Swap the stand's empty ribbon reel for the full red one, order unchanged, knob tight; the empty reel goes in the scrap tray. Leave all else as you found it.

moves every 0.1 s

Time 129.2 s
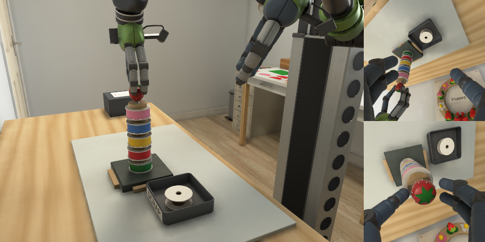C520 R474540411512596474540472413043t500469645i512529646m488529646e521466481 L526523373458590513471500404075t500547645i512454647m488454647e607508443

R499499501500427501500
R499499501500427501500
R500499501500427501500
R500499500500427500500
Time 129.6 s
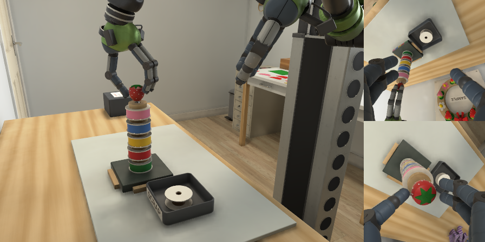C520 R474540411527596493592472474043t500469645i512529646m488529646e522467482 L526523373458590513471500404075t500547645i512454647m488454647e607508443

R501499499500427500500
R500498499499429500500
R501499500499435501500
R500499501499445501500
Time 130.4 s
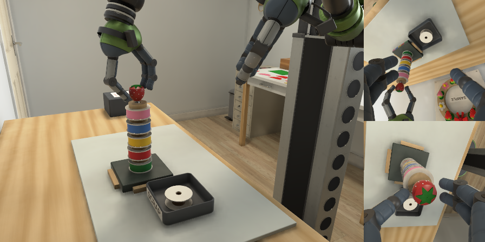C520 R473540411520596519568472568043t500469645i512529646m488529646e522469484 L526523373458590513471500404075t500547645i512454647m488454647e606508443

R501499502500500500500
hold
Rt500505500i500496500m500493500
R502498502500501500500m500491500
R502498502500502500500m500496500
R502498502500504500500t500505500i500496500m500496500
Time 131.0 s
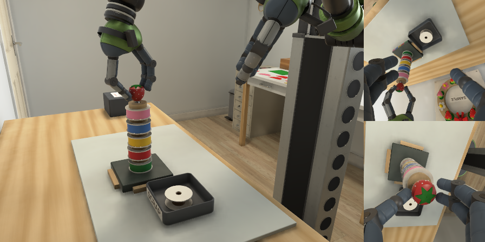C520 R474540411520596520569472567034t500473645i512526646m488523646e522470484 L526523373458590513471500404075t500547645i512454647m488454647e607508443

R501499502500507500500t500500501i500496500m500497500
R501499502500511500500t500499500m500497501
R501499503500520500500t500499500i500496501
R501499503500532500500t500506499i500499500m500499500
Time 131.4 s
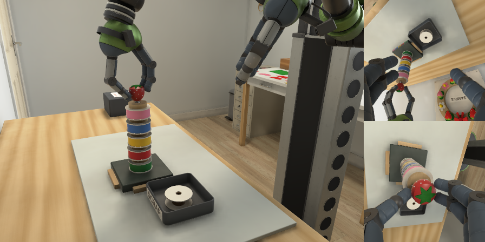C520 R474540410522596518574472561031t500473646i512522646m488521647e522469483 L526523373458590513471500404075t500547645i512454647m488454647e606508443

R500499504500547500500t500512497i500495499m500495498
R500499504500559500500t500516495i500493497m500492497
R501499505501567500500t500516495i500492497m500492497
R502499505501571500500
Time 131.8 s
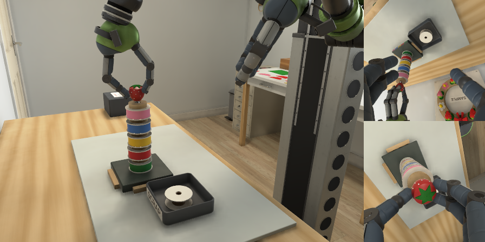C520 R473540410529596500596471502027t500475645i512520646m488519646e522469483 L526524373458590513471500404075t500547645i512454647m488454647e607508443

R503498505501572501500
R503498505501572501500t500515495
R504498504501572500500
R504498503501572499500
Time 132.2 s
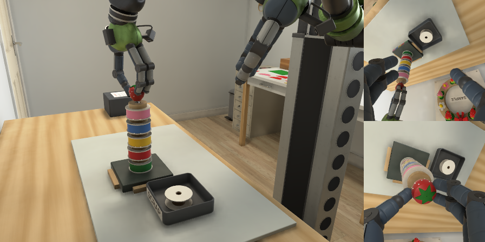C520 R473540411518596479564472429027t500475645i512520646m488519646e521467482 L526523374458590513471500404075t500547645i512454647m488454647e607508444

R505498503500572499500
R505498502500572500500
R505498501500572500500
R505498501500572499500
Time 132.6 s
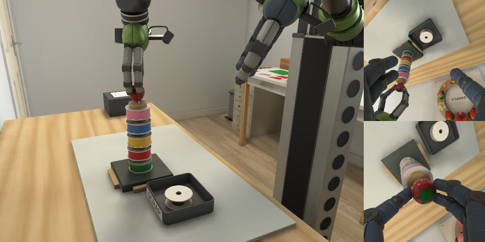C520 R473540411496596472488472405027t500476645i512520646m488519646e521466481 L526523374458590513471500404075t500547645i512454647m488454647e606508443

R504498500500572499500
R504498499500572499500
R503498498499573499500
R503498498499573499500
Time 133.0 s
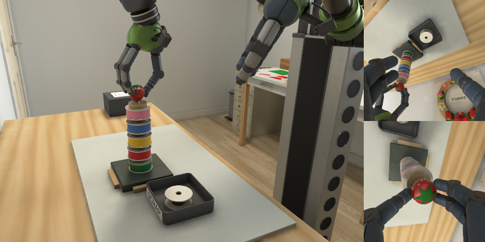C520 R474541411476596485420472446027t500476645i512521646m488519646e520465481 L526523374458590513471500404075t500547645i512454647m488454647e606508443

R502498498499573499500
R501498497499572499500
R500498497498572500500
R499498498498572500500
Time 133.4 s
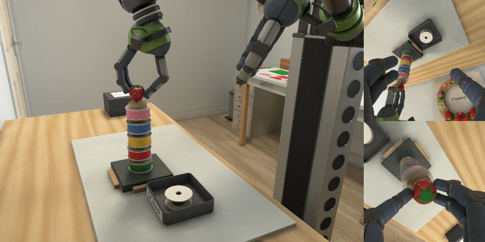C520 R474541411473596509407471525027t500476645i512521646m488519646e520466482 L526523373458590513471500404075t500547645i512454647m488454647e606508443

R499498498498573500500
R498498499498573500500
R498498500499573501500
R497498500499572501500
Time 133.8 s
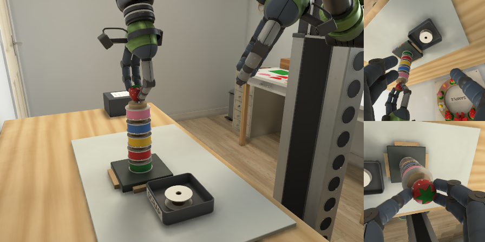C520 R474541411488596526459471587027t500476645i512521646m488519646e521468483 L526523373458590513471500404075t500547645i512454647m488454647e606508443

R497498501499568501500
R498498502499561501500
R498498502499546501500
R499498502499527501500
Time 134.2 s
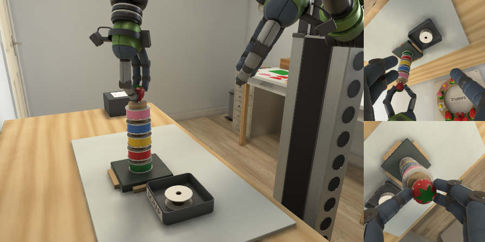C520 R474541410509596527528471592027t500476645i512521646m488519646e522469483 L526523373458590513471500404075t500547645i512454647m488454647e607508443

hold
hold
hold
R500498503500500501500
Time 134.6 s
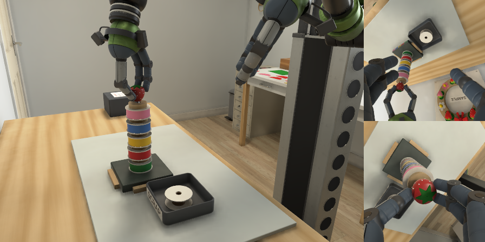C520 R474541410511596526537472589027t500476645i512521646m488519646e522469484 L526523373458590513471500404075t500547645i512454647m488454647e607508444

hold
hold
R500498502500495500500t500511497i500493498m500494498
R500498502500489500500t500504499i500498499m500498499
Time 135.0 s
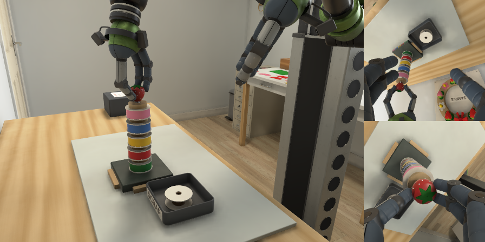C520 R474541410510596526535472589027t500476645i512521646m488519646e522469484 L526523373458590513471500404075t500547645i512454647m488454647e607508443

R500498502500475500500t500499500i500501500m500501500
R501498502499461501500t500498500i500502500m500502500
R502499502499446500500t500497500i500503500m500503500
R503499502499435500500t500496500i500504500m500504500
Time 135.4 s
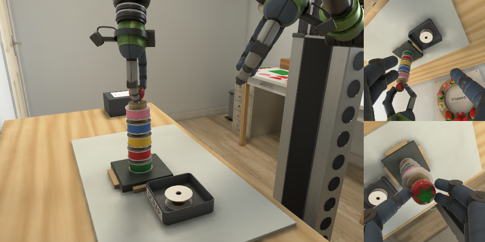C520 R474541411497596528490472595033t500472645i512523646m488521646e522469484 L526523374458590513471500404075t500547645i512454647m488454647e607508443

R503499502500430500500t500494500i500506500m500508500
R503499502500428500500t500496500m500507501
R503499502500427499500t500499500i500504501m500506501
R503499503499427499500
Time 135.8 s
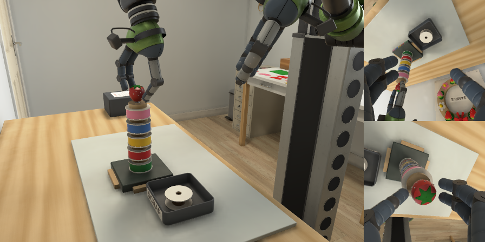C520 R474541411476596516421471555043t500468645i512529646m488529647e521468483 L526523373458590513471500404075t500547645i512454647m488454647e606508443

R502498503499427499500
R502498504500427499500
R501498504500427499500
R501499504500427499500
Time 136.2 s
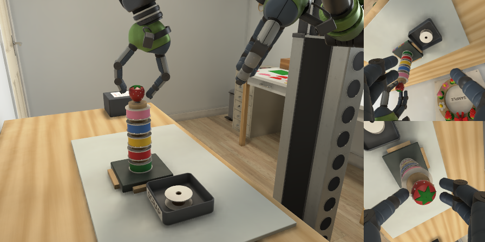C520 R474540411473596492407472475044t500469645i512530647m488530647e521467482 L526523373458590513471500404075t500547645i512454647m488454647e607508443

R500499504500427499500
R500499504500427500500
R500498504500427500500
R500498503500427500500
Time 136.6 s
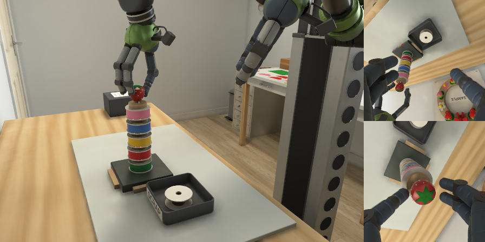C520 R474541411489596474459472413044t500469645i512530647m488530647e520466481 L526523373458590513471500404075t500547645i512454647m488454647e607508443

R500499503501427500500
R499499502501427501500
R499499502500427501500
R499499501500427500500
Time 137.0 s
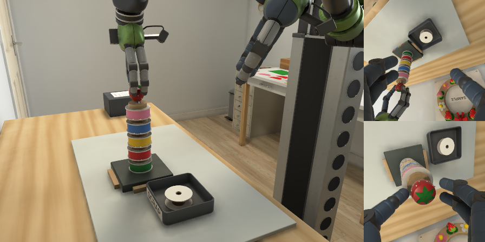C520 R474541411512596474540472413044t500469645i512530647m488530647e521466481 L526523373458590513471500404075t500547645i512454647m488454647e607508443

R499499501500427500500
R499499501500427500500
R500499500500427501500
R501499500500427501500
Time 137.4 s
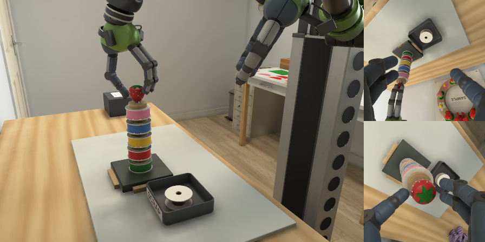C520 R474540411528596493592471474044t500469645i512530647m488530647e521466482 L526523373458590513471500404075t500547645i512454647m488454647e607508443

R501499500500427501500
R501499500499428501500
R500499500499435500500
R500499500499445501500
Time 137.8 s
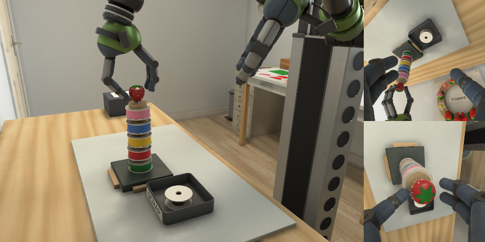C520 R474541410524596515582472550044t500469645i512530647m488530647e522468483 L526523373458590513471500404075t500547645i512454647m488454647e606508443

R500499501499464501500
hold
R501499502500494500500
hold
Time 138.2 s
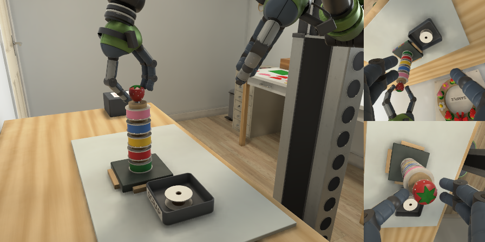C520 R473541410519596520568472568044t500469645i512530647m488530647e522469483 L526523373458590513471500404075t500547645i512454647m488454647e606508443

hold
hold
R501499503500502499500t500508500i500494500m500495500
R501499504499503499500t500510500
R501499504499504499500t500505500m500495500
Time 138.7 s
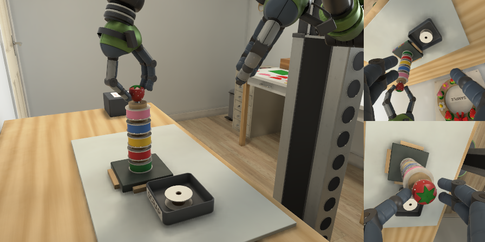C520 R473540410520596520568472568038t500472645i512527647m488528647e522469483 L526523373458590513471500404075t500547645i512454647m488454647e607508443

R502499503499505500500t500499500i500494500m500495500
R502499503500509500500t500499500m500495500
R501499503500514500500t500504499i500498499m500499499
R501499503500526500500t500510498i500496499m500497499
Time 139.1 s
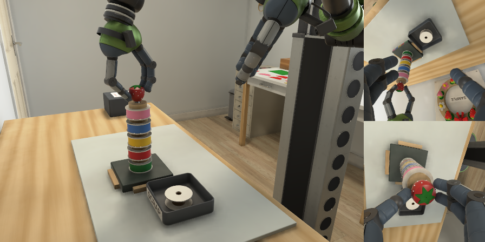C520 R474541411522596517575472560031t500473646i512521647m488522647e522470484 L526523373458590513471500404075t500547645i512454647m488454647e607508443

R500499503500539500500t500515496i500493498m500494498
R501499504501554500500t500513496i500494498
R501499504501564500500t500513495i500493497m500494498
R502498505500570500500t500514495i500492497m500494498
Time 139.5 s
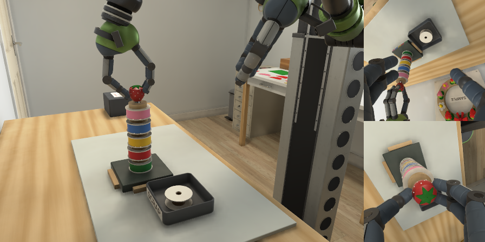C520 R473541411528596503595471511027t500476645i512520646m488520646e522469483 L526523373458590513471500404075t500547645i512454647m488454647e607508443

R503498504500572501500m500493498
R503498504501572501500
R503498503501572500500t500514495i500491497
R504498503501572500500
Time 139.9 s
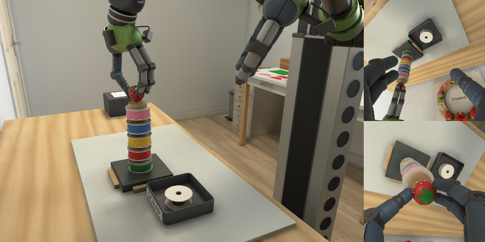C520 R473541411523596483578472444027t500476645i512520646m488520646e522468482 L526523374458590513471500404075t500547645i512454647m488454647e607508444

R504498503501573500500
R504498502501573500500
R504498501500573500500
R503498501500572500500
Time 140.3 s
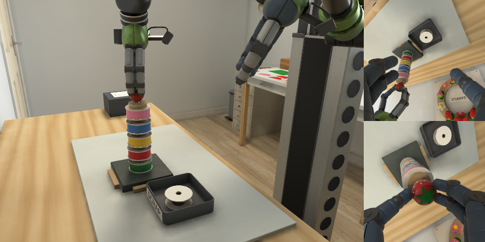C520 R474541411498596472498472404026t500476645i512520646m488520646e521466481 L526523374458590513471500404075t500547645i512454647m488454647e606508443

R503498500500572499500
R503498500500572499500
R502498499500573499500
R502498499500573499500
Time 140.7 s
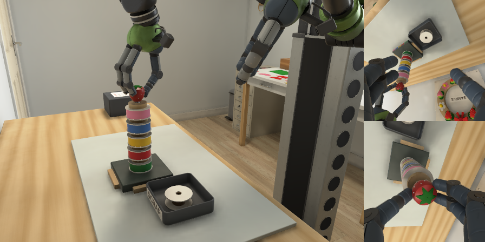C520 R474541411478596483426472438026t500476645i512520646m488520646e520465481 L526523373458590513471500404075t500547645i512454647m488454647e606508443

R501498499499573499500
R500498499499572500500
R500498499499572500500
R499498500499573500500
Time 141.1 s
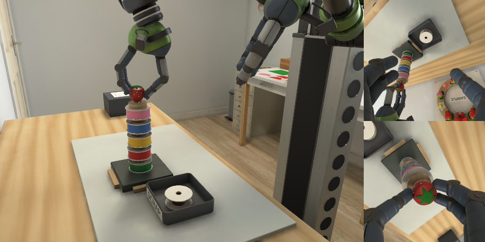C520 R474541411472596506405471515026t500477645i512520646m488520646e520465481 L526523373458590513471500404075t500547645i512454647m488454647e606508443

R499498500499573500500
R498498500499573500500
R498498501499573500500
R498498502499573501500
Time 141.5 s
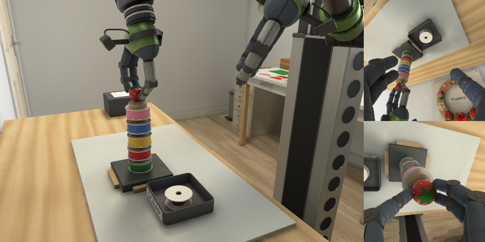C520 R474541411486596525450471582026t500476645i512520646m488520646e520467482 L526523373458590513471500404075t500547645i512454647m488454647e607508443

R498498502499572501500
R499498502499565501500
R499498502499556501500
R500498502499537501500
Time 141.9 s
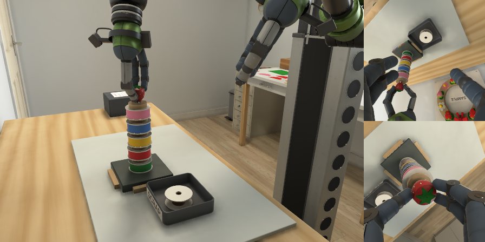C520 R474541410508596528522471593026t500476645i512520646m488520646e521469483 L526523373458590513471500404075t500547645i512454647m488454647e607508443

hold
hold
hold
hold
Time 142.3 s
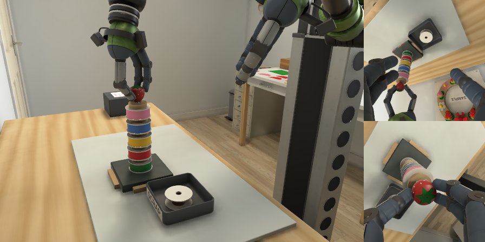C520 R474541410512596526537472588026t500476645i512520646m488520646e522469484 L526523373458590513471500404075t500547645i512454647m488454647e607508444

R501498502500495501500t500511497i500494498m500495498
R501498502500489501500t500504499i500498499m500498499
R501498502500476500500t500499500i500501500m500501500
R502498502500462500500t500498500i500502500m500502500
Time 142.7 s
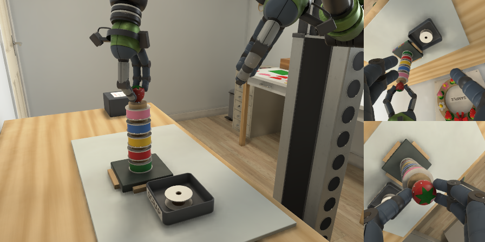C520 R474541411508596527527472592028t500475645i512521646m488520645e522469483 L526523373458590513471500404075t500547645i512454647m488454647e607508444

R503498502500447500500t500497500i500503500m500503500
R504499502500438500500t500496500i500504500m500504500
R504499502499432499500t500495500i500507500m500507500
R503499502499430499500i500506501m500506501
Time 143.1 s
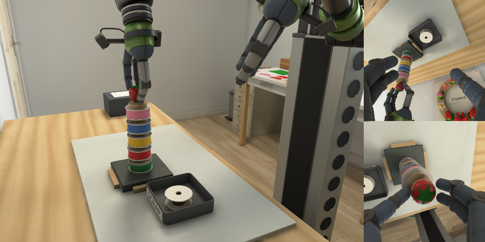C520 R474541411487596525454471584039t500470645i512526646m488526646e521468483 L526523373458590513471500404075t500547645i512454647m488454647e607508443

R502499503499429499500t500499501i500505501m500505501
R502499503500430499500
R502499503500430499500
R502498503500430500500m500501500
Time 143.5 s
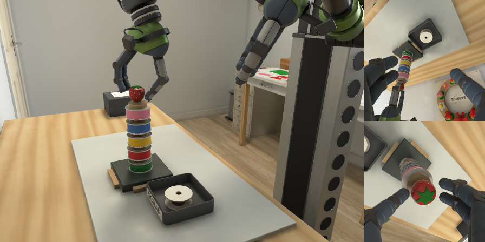C520 R474541411473596507407472521043t500469646i512529647m488529646e520466482 L526523373458590513471500404075t500547645i512454647m488454647e607508443

R502499504500429500500
R501499505500429499500
R500499505500430499500
R500498504500431499500t500499500
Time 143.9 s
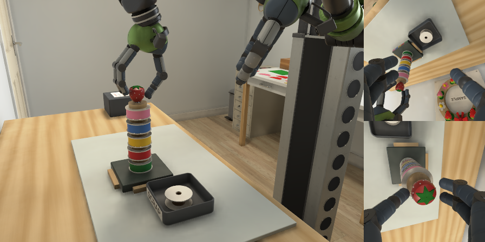C520 R474541411477596484422472445043t500469646i512529647m488530646e520466481 L526523373458590513471500404075t500547645i512454647m488454647e607508443

R500498504500437500500
R501498503501445500500
R501499503501464500500
hold
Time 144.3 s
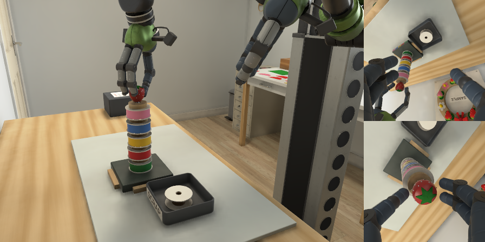C520 R474541411490596475465473410044t500469646i512529647m488530646e521465481 L526523373458590513471500404075t500547645i512454647m488454647e607508443

R501499502500494500500
hold
hold
hold
R501498501499501500500t500506500i500495500m500492500
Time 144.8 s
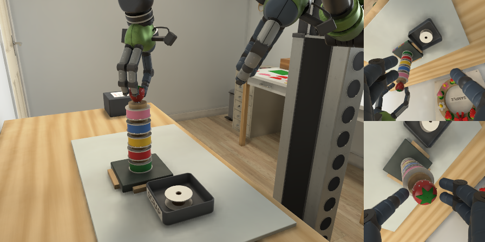C520 R474541411490596474468473409044t500469646i512529647m488530646e521465481 L526523373458590513471500404075t500547645i512454647m488454647e607508443

R501498500499502500500m500490500
Rt500506500i500495500m500495500
R500498501500503500500t500506500i500495500m500495500
R501499502500504500500t500501500i500495500
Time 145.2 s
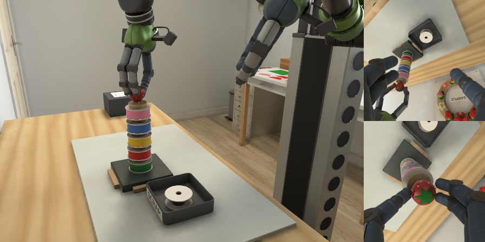C520 R474541411490596474465472410031t500474646i512523647m488522647e520465481 L526523374458590513471500404075t500547645i512454647m488454647e606508443

R501499502500506500500t500504499i500498500m500498500
R501499501500510500500t500510496i500496498m500495498
R501499501500515500500t500515495i500492497m500491497
R501498500499527500500t500515495i500491497m500490497
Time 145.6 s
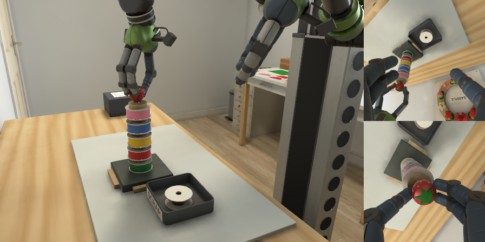C520 R474541411487596476456473414028t500476645i512521646m488520646e520464481 L526523374458590513471500404075t500547645i512454647m488454647e606508443

R501498500499539500500t500516494i500491497m500489496
R502498500499551500500t500517494i500491497m500489496
R501498499500557500500
R501498499500561500500
